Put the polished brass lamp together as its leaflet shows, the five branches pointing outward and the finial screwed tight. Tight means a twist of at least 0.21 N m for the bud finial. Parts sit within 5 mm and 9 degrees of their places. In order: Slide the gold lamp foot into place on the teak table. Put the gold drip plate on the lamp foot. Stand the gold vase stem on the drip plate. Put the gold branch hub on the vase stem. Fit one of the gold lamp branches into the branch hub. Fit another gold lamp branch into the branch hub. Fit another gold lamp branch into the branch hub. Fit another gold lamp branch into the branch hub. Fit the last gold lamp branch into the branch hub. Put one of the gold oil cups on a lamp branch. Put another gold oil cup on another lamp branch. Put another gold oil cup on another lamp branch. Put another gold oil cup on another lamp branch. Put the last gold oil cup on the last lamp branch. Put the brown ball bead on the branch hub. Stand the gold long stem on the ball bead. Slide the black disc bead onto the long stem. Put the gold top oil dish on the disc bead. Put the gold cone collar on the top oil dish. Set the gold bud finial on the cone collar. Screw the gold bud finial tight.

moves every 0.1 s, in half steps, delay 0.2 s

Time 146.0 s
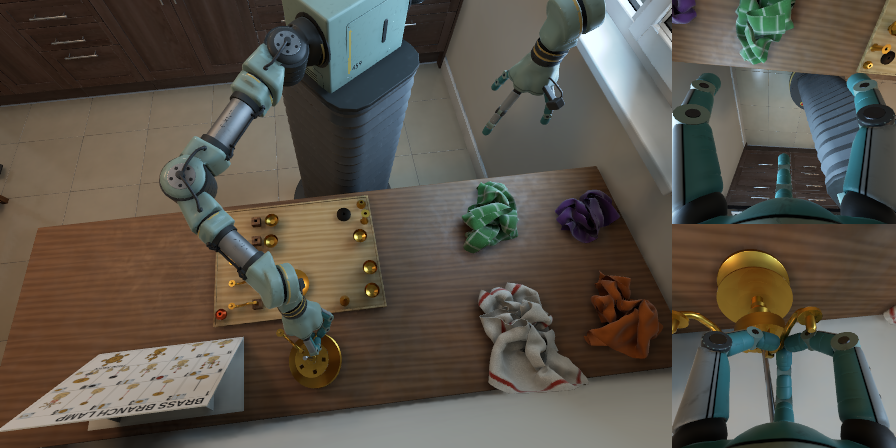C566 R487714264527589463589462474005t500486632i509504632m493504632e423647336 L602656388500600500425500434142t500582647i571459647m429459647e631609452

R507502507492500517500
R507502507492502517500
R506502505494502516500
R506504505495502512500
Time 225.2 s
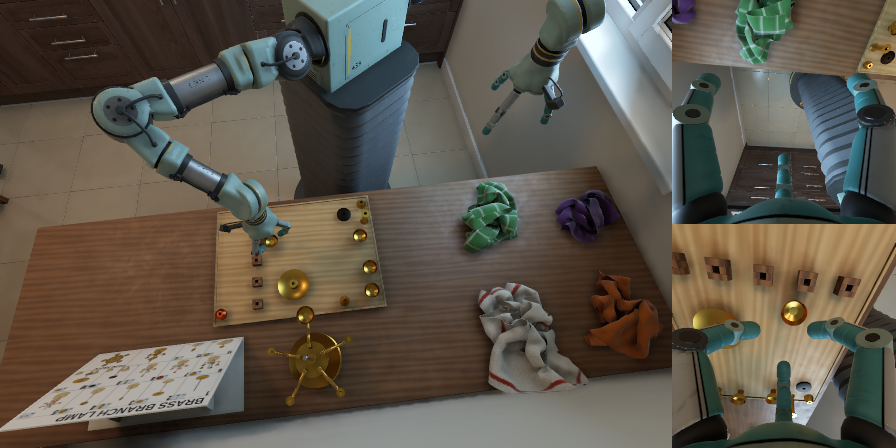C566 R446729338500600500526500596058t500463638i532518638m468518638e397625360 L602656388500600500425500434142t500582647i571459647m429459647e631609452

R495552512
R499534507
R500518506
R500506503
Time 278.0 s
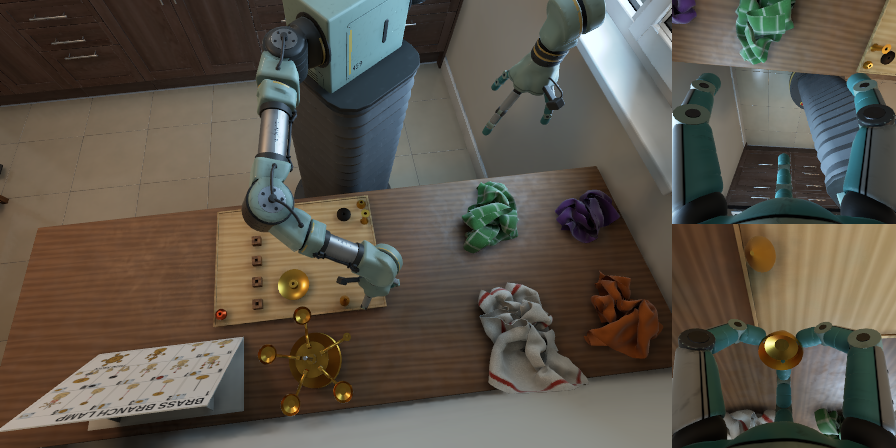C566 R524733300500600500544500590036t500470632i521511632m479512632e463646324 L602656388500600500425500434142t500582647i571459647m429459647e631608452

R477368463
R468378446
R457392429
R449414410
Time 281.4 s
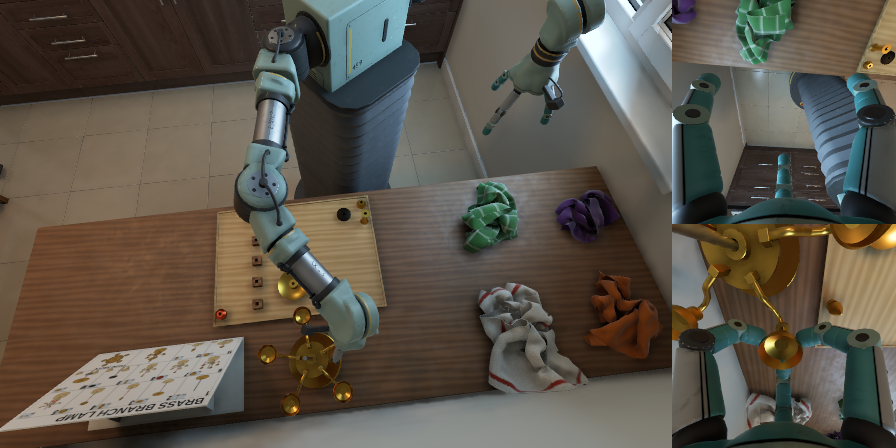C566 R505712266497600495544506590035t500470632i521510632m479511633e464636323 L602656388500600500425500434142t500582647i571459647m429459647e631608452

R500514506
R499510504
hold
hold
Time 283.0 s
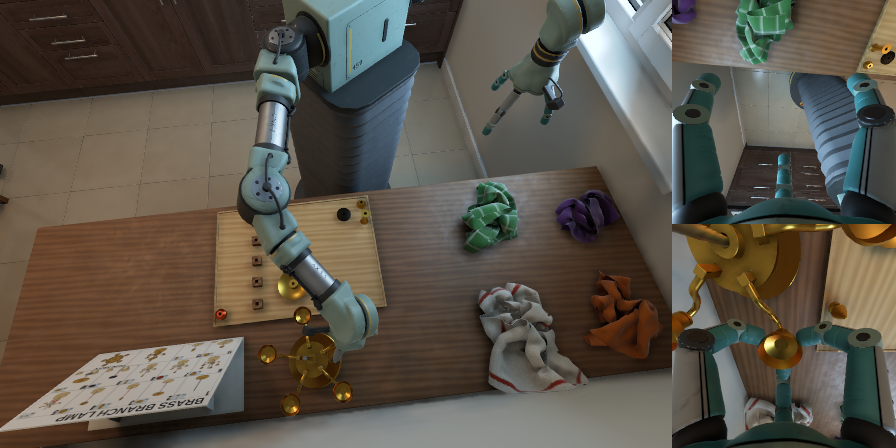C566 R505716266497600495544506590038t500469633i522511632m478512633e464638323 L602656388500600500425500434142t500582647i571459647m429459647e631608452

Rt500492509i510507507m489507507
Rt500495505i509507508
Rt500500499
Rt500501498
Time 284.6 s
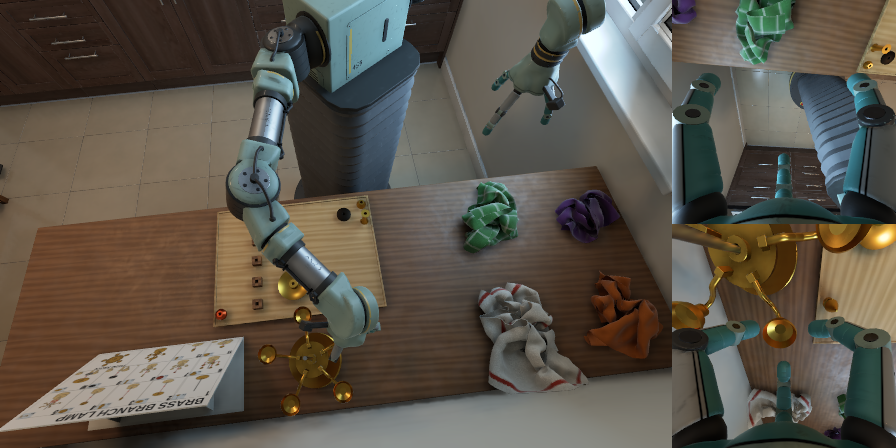C566 R504704269498600494546506588061t500461640i533519640m467519640e457631324 L603656388500600500425500434142t500582647i571459647m429459647e631608452

R389476566493532478500
R371490547495534476500
R364494531496534478500
R361496517496534478500
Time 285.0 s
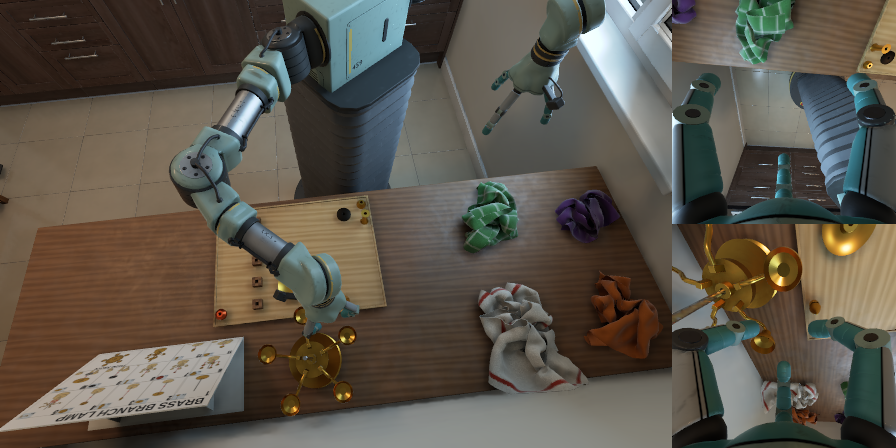C566 R488699279508599489562504579061t500461640i533519640m467519640e430631332 L602656388500600500425500434142t500582647i571459647m429459647e631608452

R360498508496532478500
R357500506497532476500
R357502503499532477500
R356510501500534476500e427530574
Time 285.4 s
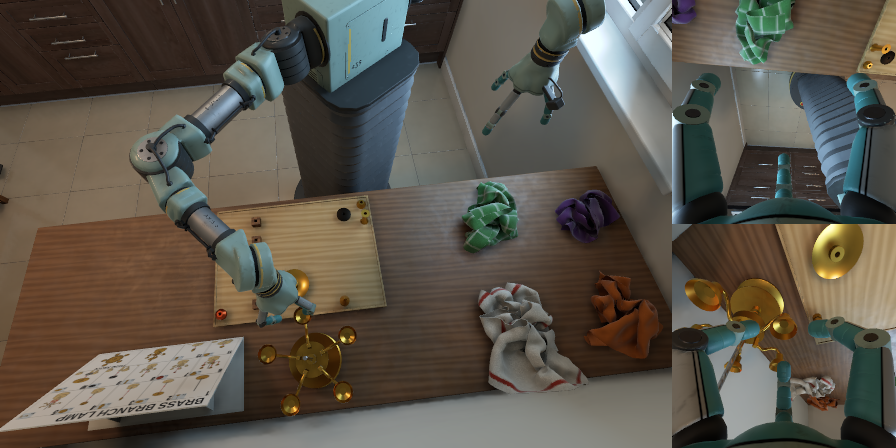C566 R466699281519597484575496566061t500461640i533519640m467519640e410636345 L602656388500600500425500434142t500582647i571459647m429459647e631608452

R358522501502534474500e440530570
R361538501500534473500e449532559
R368548499500532473500e460530553
R374562502502532474500
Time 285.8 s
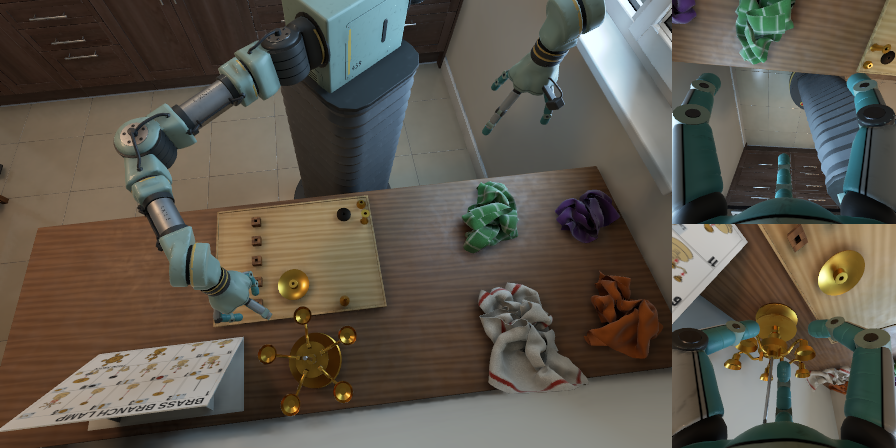C566 R443702280529594481585484551061t500461640i533519640m467519640e399641357 L602656388500600500425500434142t500582647i571459647m429459647e631609452

R381574503502530474500
R391582504503528476500
R402586503505526477500
R422576502503522481500
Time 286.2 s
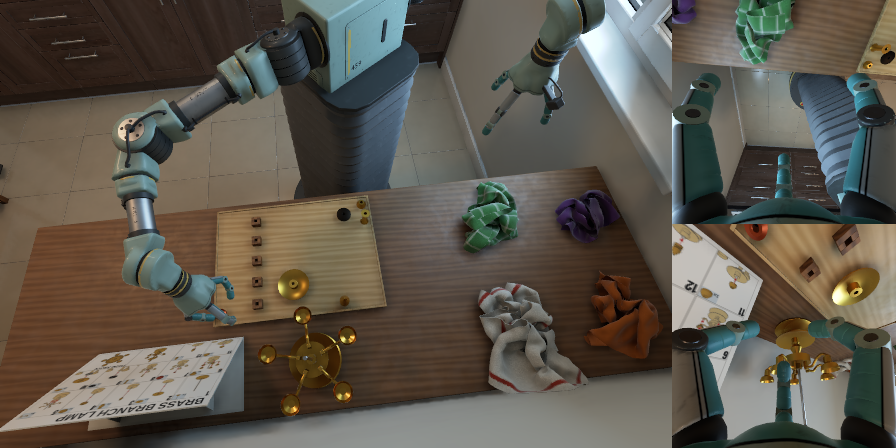C566 R424714280539589476589471536061t500461640i533519640m467519640e395645363 L602656388500600500425500434142t500582647i571459647m429459647e631609452

R446560500e525496466
R467544500500510492500e527492465
R476536503e532484459
R480536504501506496500e540484450
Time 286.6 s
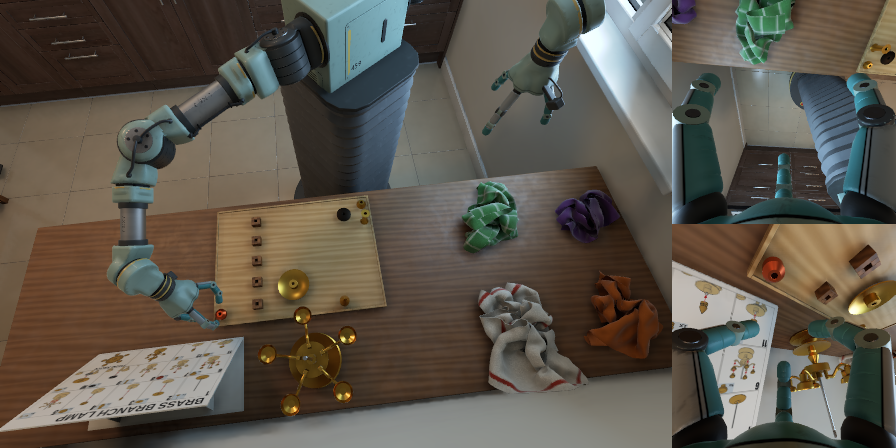C566 R414726279544586474589462527061t500461640i533519640m467519640e397645359 L602656388500600500425500434142t500582647i571459647m429459647e631609452

R482540502500506497500e552488439
R486550504e561506436
R492550500499504499500e557524443
R497544500
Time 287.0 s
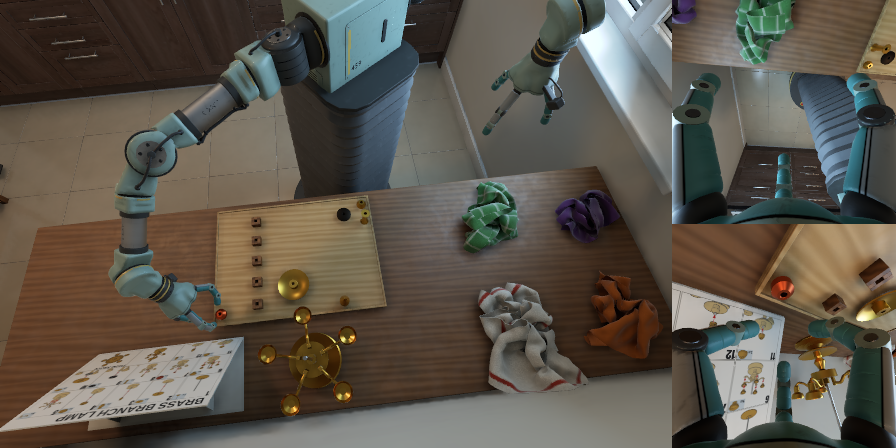C566 R410733280545585474589460524061t500461640i533519640m467519640e404643351 L602656388500600500425500434142t500582647i571459647m429459647e631609452

R500528503
R502512504
hold
hold
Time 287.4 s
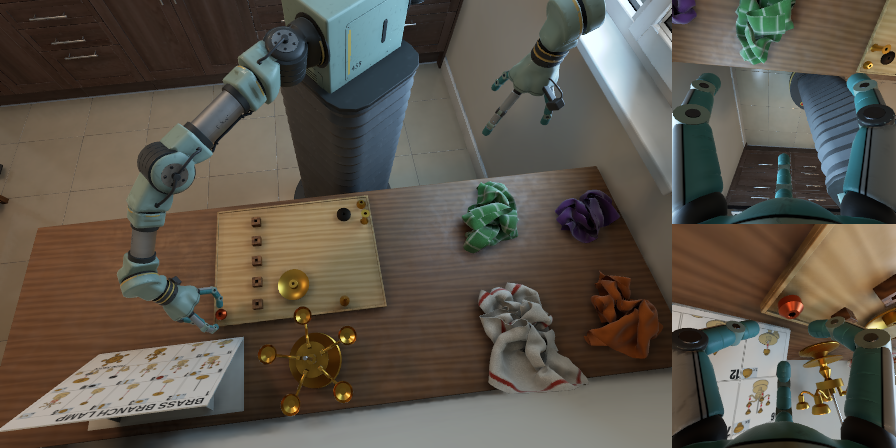C566 R410739279545585473589460523061t500461640i533519640m467519640e410647346 L602656388500600500425500434142t500582647i571459647m429459647e631609452

hold
hold
hold
hold
hold
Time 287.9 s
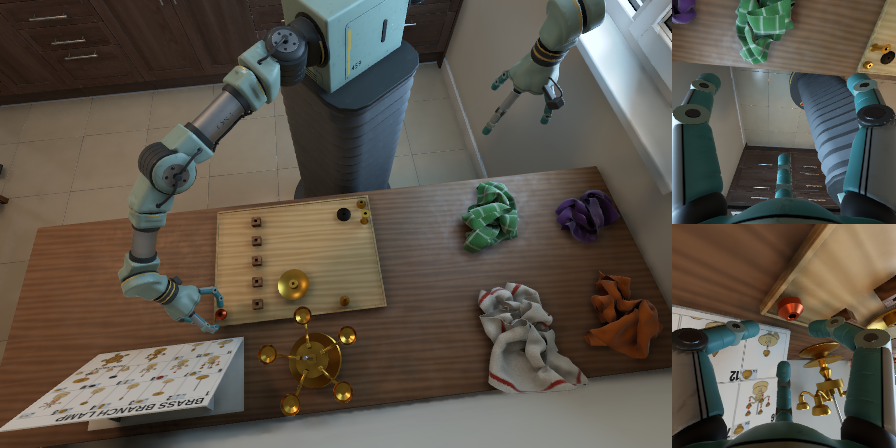C566 R410739279545585473589460523061t500461640i533519640m467519640e410647346 L602656388500600500425500434142t500582647i571459647m429459647e631609452

hold
Rt500501506i503501503m501500503
Rt500504506
Rt500504506i503502503m500500503
R501494501t500506505i503502503m498501503
Rt500508503i504502503m496502503
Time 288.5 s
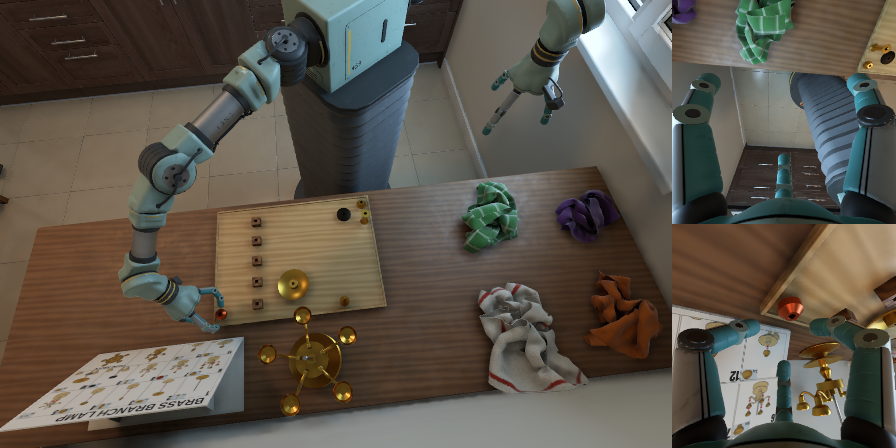C566 R410739279545585473589460523061t500464645i536520643m467519642e410647346 L602656388500600500425500434142t500582647i571459647m429459647e631609452

Rt500512500i504502502m496502502
Rt500516498i504502502m496502502
hold
hold
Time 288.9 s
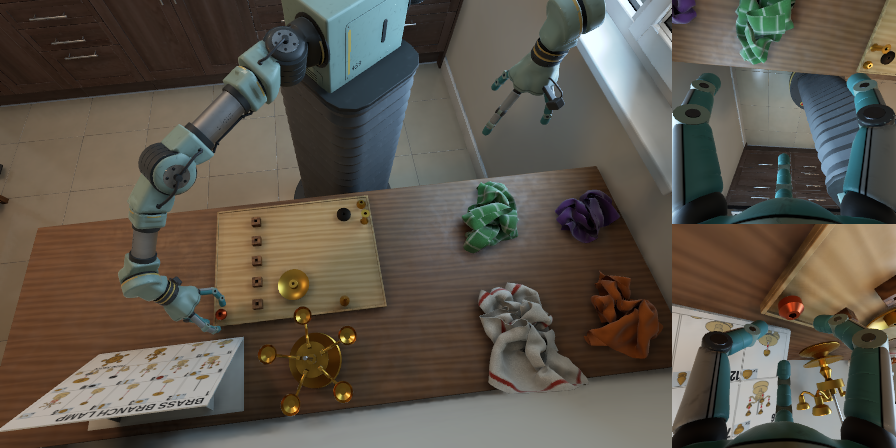C566 R410739279545585473589460523060t500475648i540523646m463521646e410647346 L602656388500600500425500434142t500582647i571459647m429459647e631609452

hold
R502506504
R500516503
R502528504
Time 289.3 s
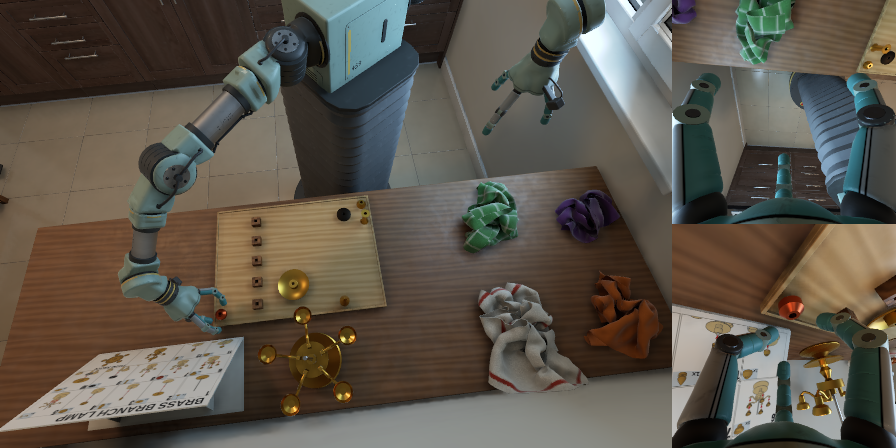C566 R410739279545585473589460523057t500484647i543524647m461522647e410647346 L602656388500600500425500434142t500582647i571459647m429459647e631609452

R503534503
R502530507e515542495
R505522510
hold
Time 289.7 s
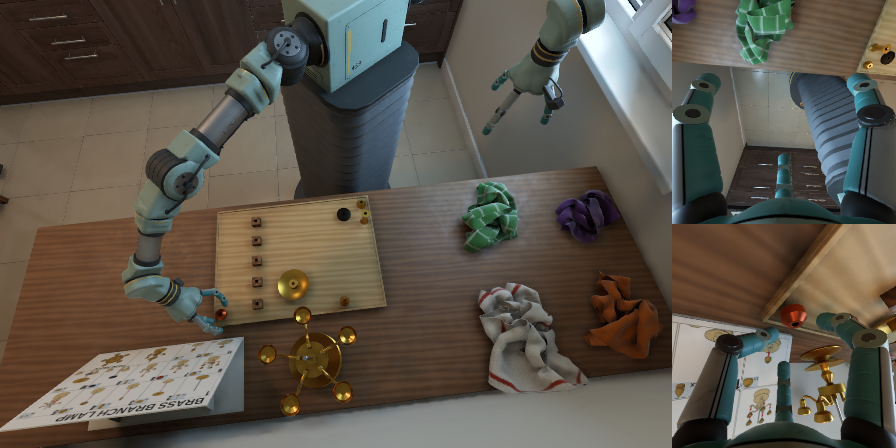C566 R410744279545585473589460523057t500484647i543524647m461522647e414653344 L602656388500600500425500434142t500582647i571459647m429459647e631609452

R502502507
R502498504
hold
Rt500500499
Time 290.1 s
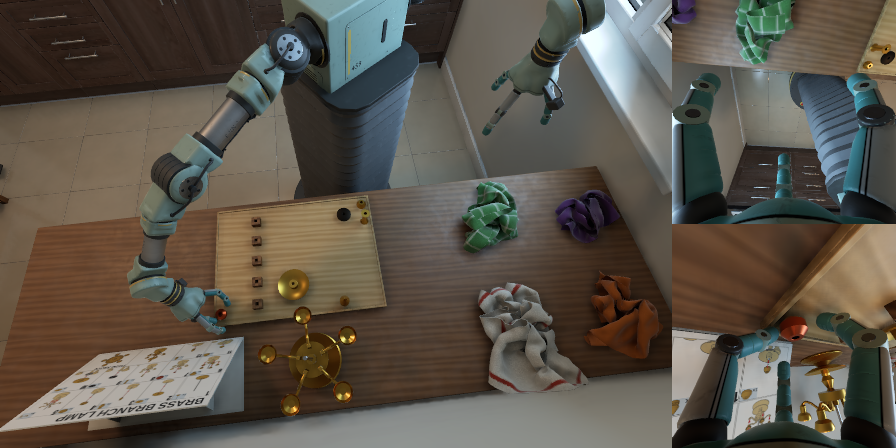C566 R410746280545585473589460523057t500484647i543524647m461522647e413654344 L602656388500600500425500434142t500582647i571459647m429459647e631609452

Rt500500499
hold
hold
Rt500500501
hold
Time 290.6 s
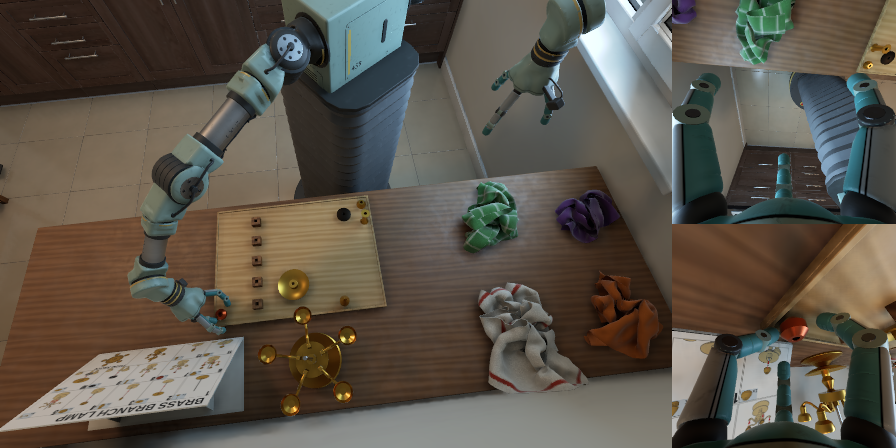C566 R410747280545585473589460523057t500485646i543524647m461522647e414655344 L602656388500600500425500434142t500582647i571459647m429459647e631609452

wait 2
Rt500507500i493496500
Rt500510500i488493500
Rt500506500i488493500
Rt500505499
Rt500503498i493496499
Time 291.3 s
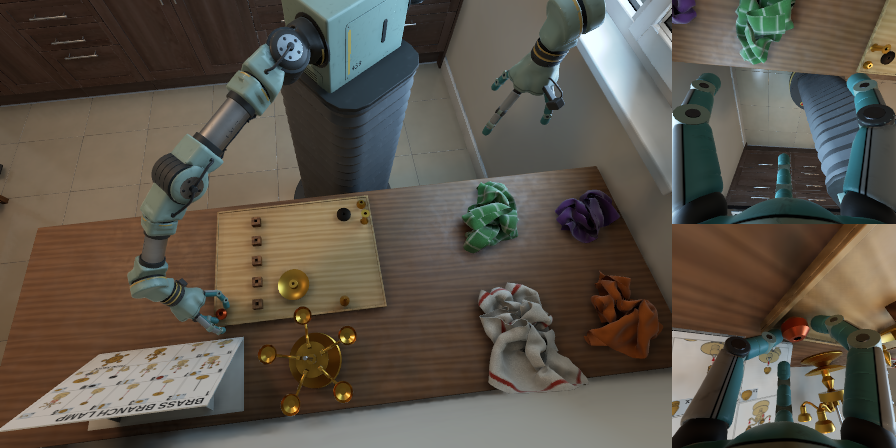C566 R410747280545585473589460523045t500492647i534519647m461522647e414655344 L602656388500600500425500434142t500582647i571459647m429459647e631609452

Ri490494498
Rt500502497i487493496
Ri486492496
Ri487491496
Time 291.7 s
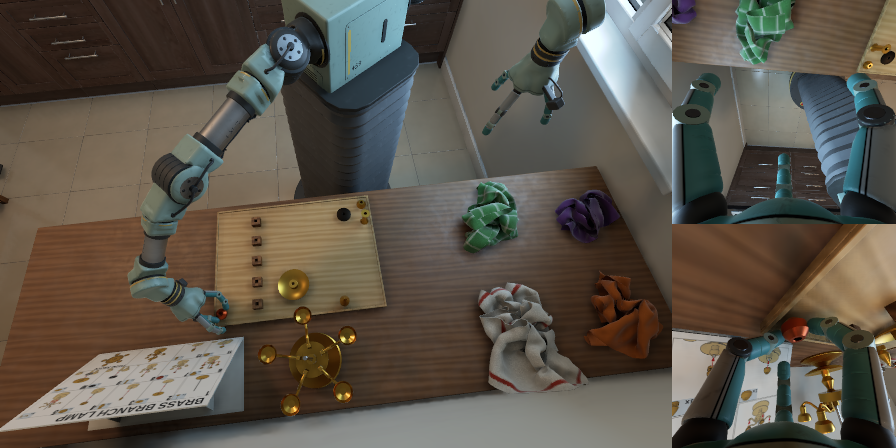C566 R410747280545585473589460523044t500492647i531519647m461522647e414655344 L602656388500600500425500434142t500582647i571459647m429459647e631609452

Ri488489496
hold
hold
R502484504
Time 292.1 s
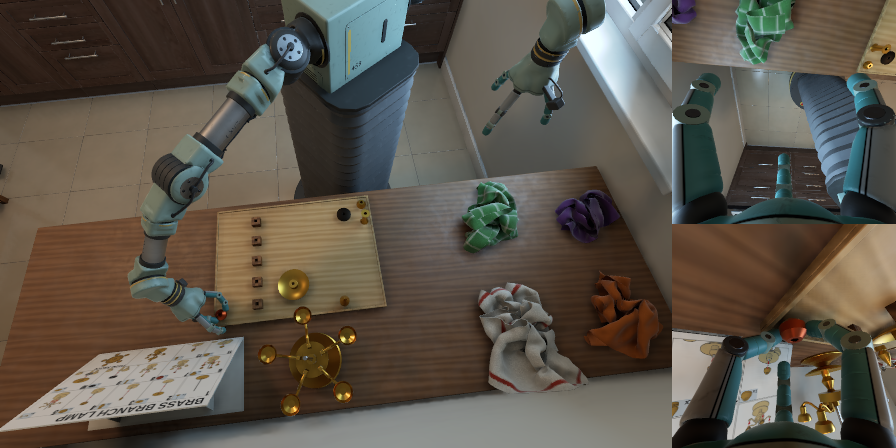C566 R410747280545585473589460523044t500489647i529518647m461522647e414655344 L602656388500600500425500434142t500582647i571459647m429459647e631609452

R502472504
R500458506
R500448506
R500444506
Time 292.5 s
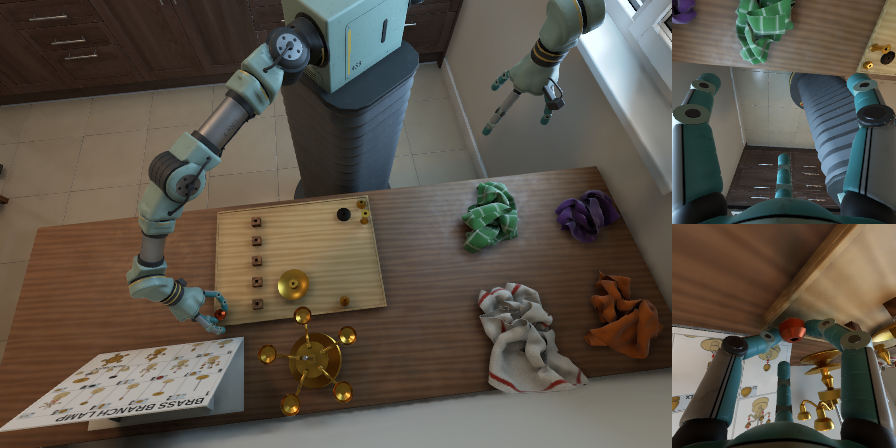C566 R410744280545585473589460523044t500489647i529518647m461522647e412651345 L602656388500600500425500434142t500582647i571459647m429459647e631609452

R502446504
R502460504
R502474504
hold
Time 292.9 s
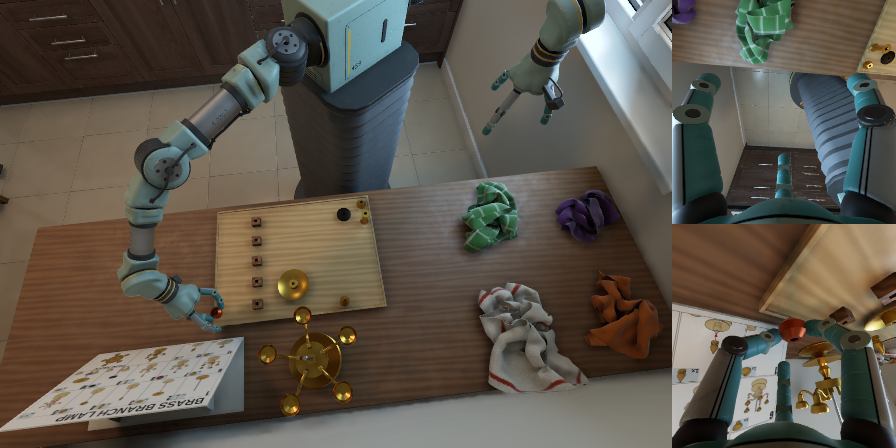C566 R410736280545585473589460523044t500489647i529518647m461522647e406645349 L602656388500600500425500434142t500582647i571459647m429459647e631609452

hold
hold
hold
R502482504
R503468503
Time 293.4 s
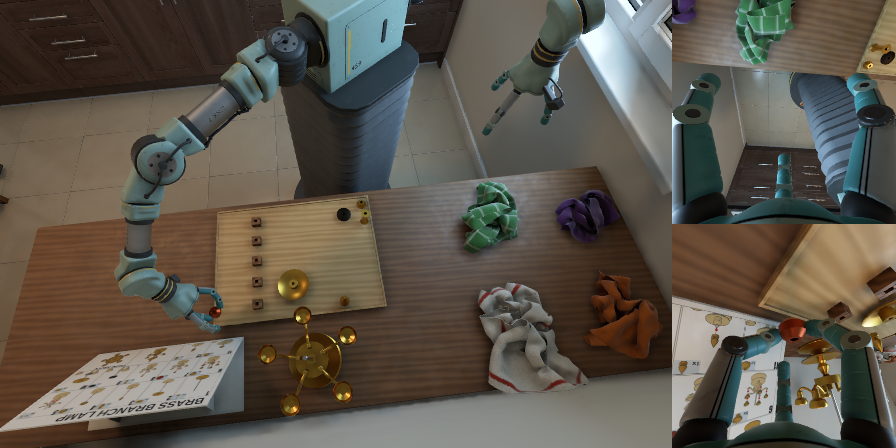C566 R410735280545585473589460523044t500489647i529518647m461522647e405644350 L602656388500600500425500434142t500582647i571459647m429459647e631609452

R507444501
R514426499
R531406490501502499500e468474533
R549394482e476474527
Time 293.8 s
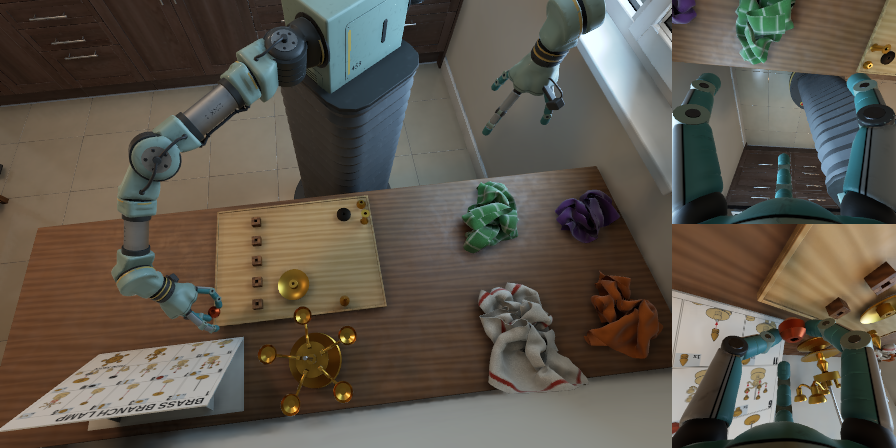C566 R411731279545585473589460523044t500489647i529517647m461522647e401642354 L602656388500600500425500434142t500582647i571459647m429459647e631609452

R568388473500502500500e488474513 Le498500496
R582388466
R590388460499502501500
R594388459
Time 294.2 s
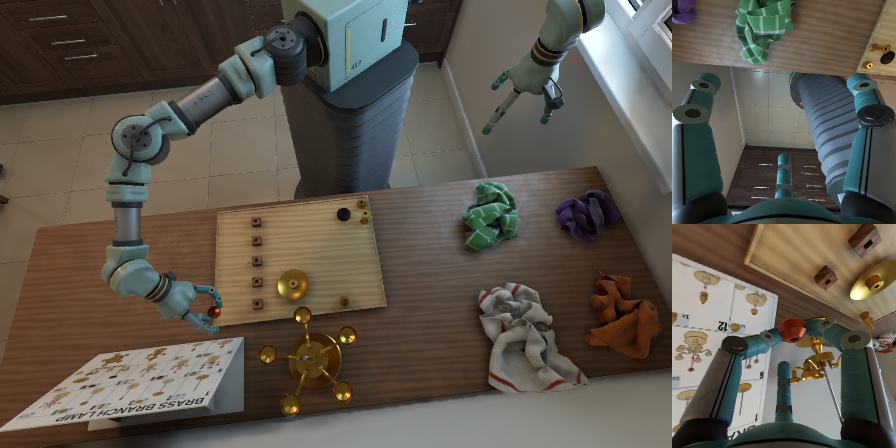C566 R419715276546585473589459522044t500489647i529517647m461522647e398638358 L602656388500600500425500434142t500582647i571459647m429459647e631609452

R596388460499504499500
R594390461
R594390461499504499500
R594390461500504500500
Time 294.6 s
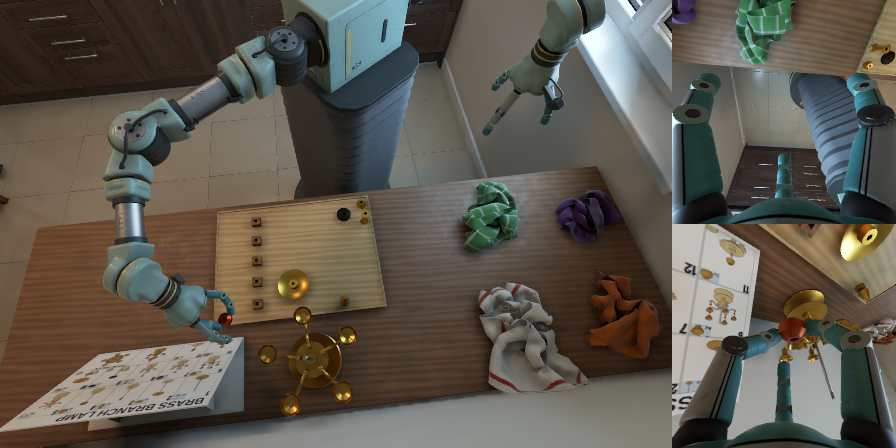C566 R434697269545585472589460521044t500489647i529517647m461522647e400636355 L602656388500600500425500434142t500582647i571459647m429459647e631608452

R596390460
R597394461500504500500
R599406460
R603422461
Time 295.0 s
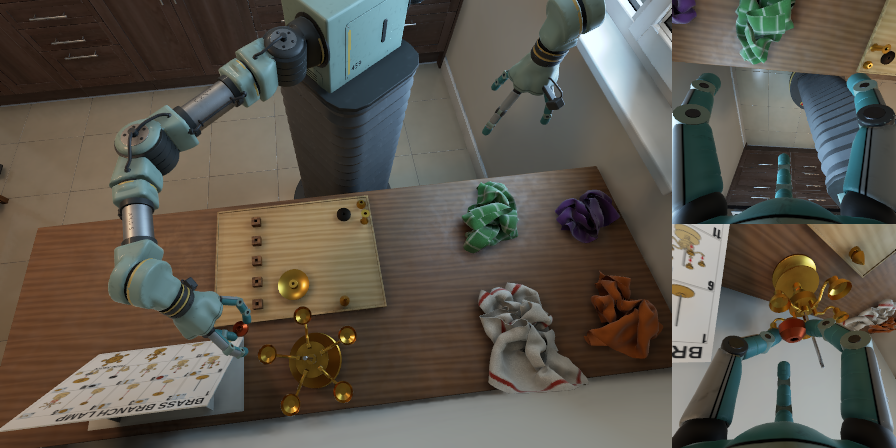C566 R449680262544585471589460519044t500489647i529517647m461522647e408636347 L602656388500600500425500434142t500582647i571459647m429459647e631608452

R606448461500502500500
R606470464
R597490467499504499500
R585500472e569494463
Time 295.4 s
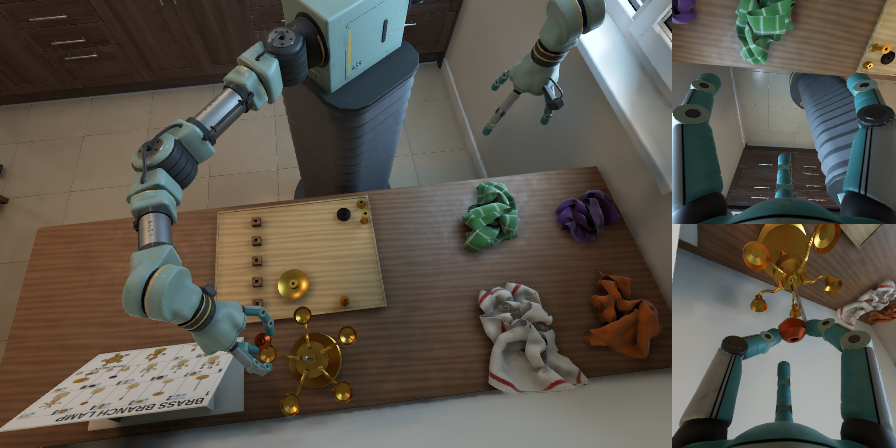C566 R466669255544585471590460518044t500489647i529517647m461522647e421635337 L602656388500600500425500434142t500582647i571459647m429459647e631608452

R564504480
R545502486
R525500496
R513498501
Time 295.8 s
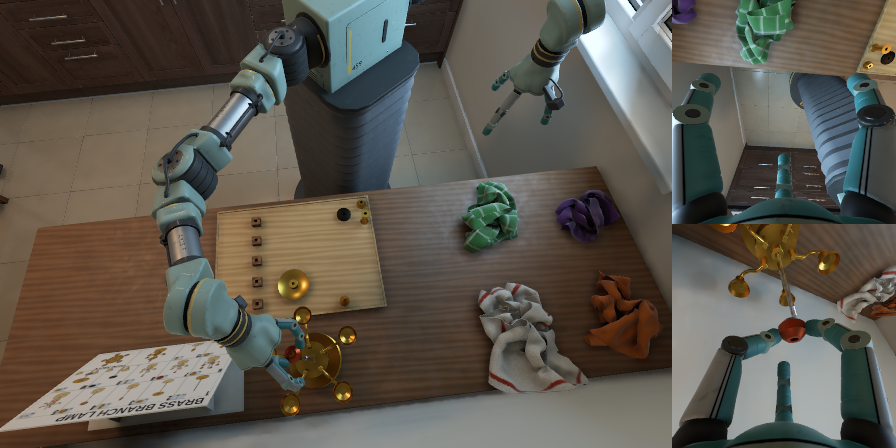C566 R479670250544585470590459517044t500489647i529517647m461522647e429635333 L603656388500600500425500434142t500582647i571459647m429459647e631608452

hold
hold
hold
hold
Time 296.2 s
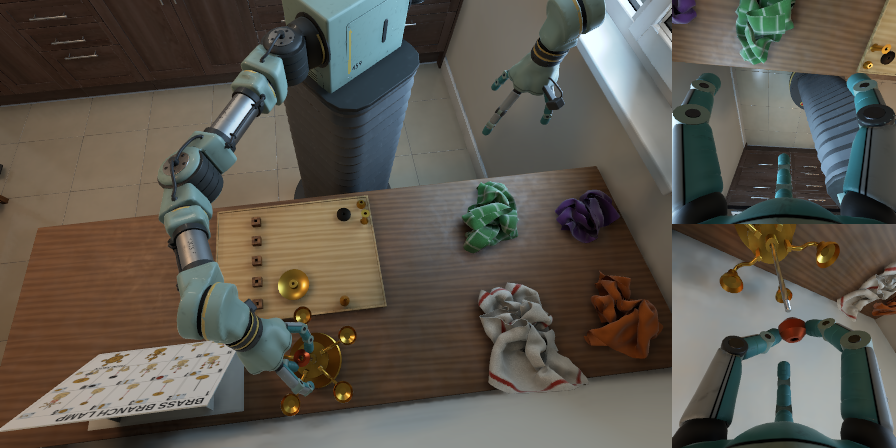C566 R481670249544584470590459517044t500489647i529517647m461522647e430635332 L602656388500600500425500434142t500582647i571459647m429459647e631608452

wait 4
R500498506497500503500
R502500507495500506500
R502504507493500507500
R502508507493500505500
R502514504
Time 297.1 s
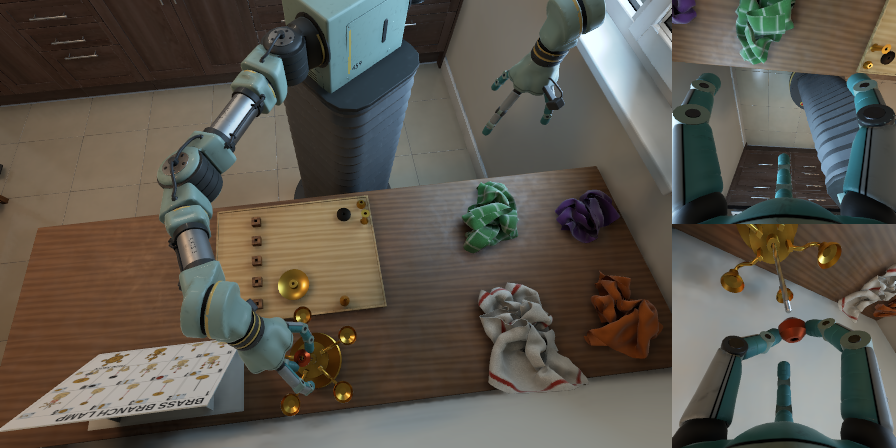C566 R481671249542585468591462518044t500489647i529517647m461522647e429635332 L602656388500600500425500434142t500582647i571459647m429459647e631608452

R502516504
R500518503
R499520504
R499520504
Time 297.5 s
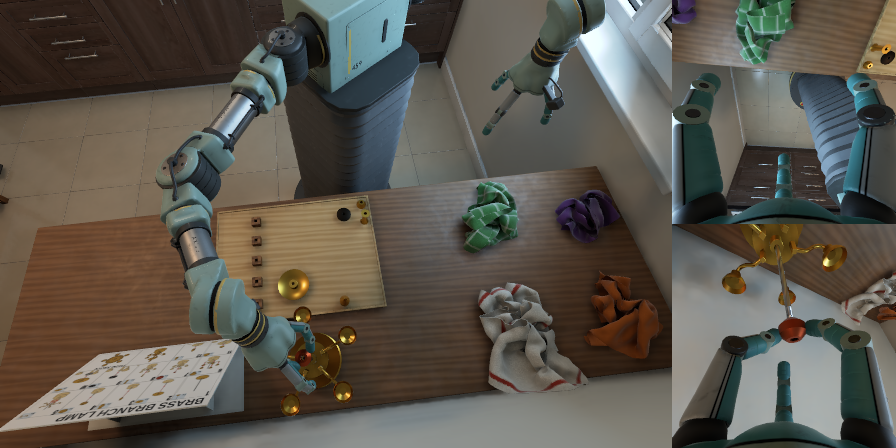C566 R482674249541585466591463518044t500489647i529517647m461522647e428636333 L602656388500600500425500434142t500582647i571459647m429459647e631608452

R500520506
R500518506
R500516506
hold
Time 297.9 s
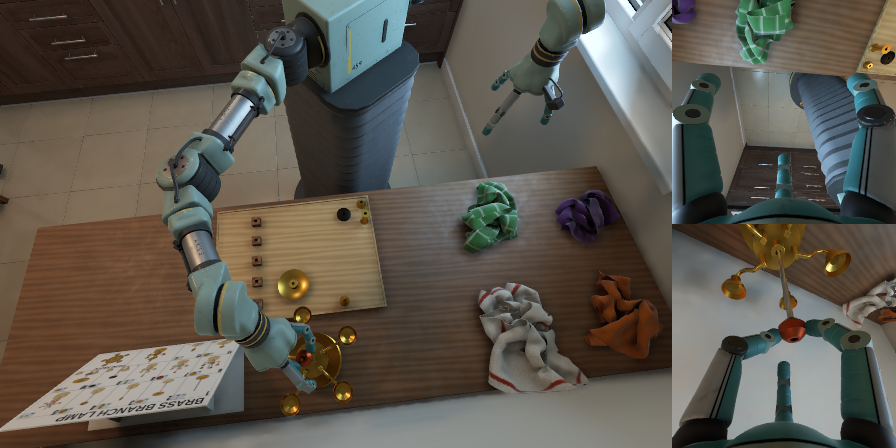C566 R481678249541585466591463518044t500489647i529517647m461522647e428638333 L602656388500600500425500434142t500582647i571459647m429459647e631608452

hold
R500498503
hold
hold
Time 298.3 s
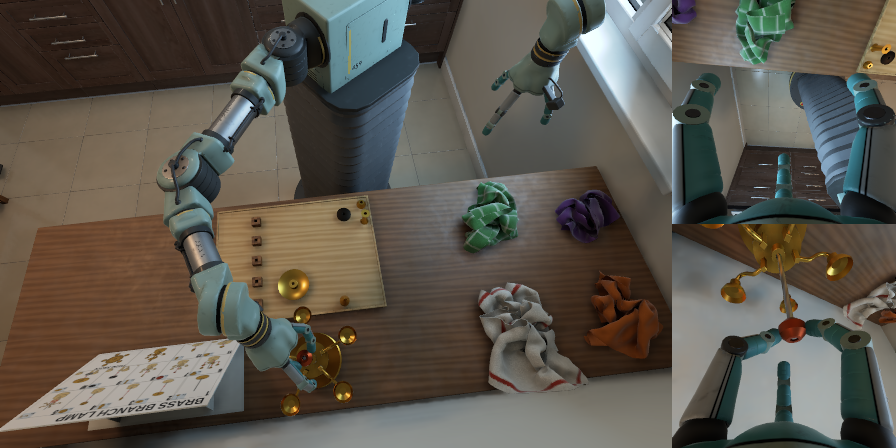C566 R481679249541585466591463518044t500489647i529517647m461522647e427638333 L602656388500600500425500434142t500582647i571459647m429459647e631608452

hold
R500508506
R500524506
R500550506
